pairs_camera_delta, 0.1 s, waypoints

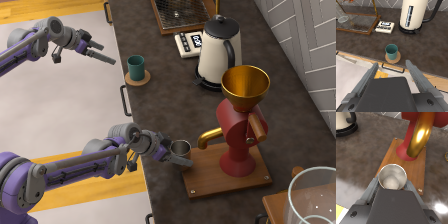R 46 127 1476, 66 27 70, 43 63 -65, 56. L -209 -194 1682, 63 22 74, 51 60 -62, 80. Camera 1204, -4 -70 -71

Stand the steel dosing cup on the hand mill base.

R: position x=+19 y=+2 z=-3 rotation rx=-0.1 ry=-3.3 rz=-3.5 grip=-10 | L: position x=+0 y=+0 z=+0 rotation rx=-0.1 ry=-0.1 rz=+0.1
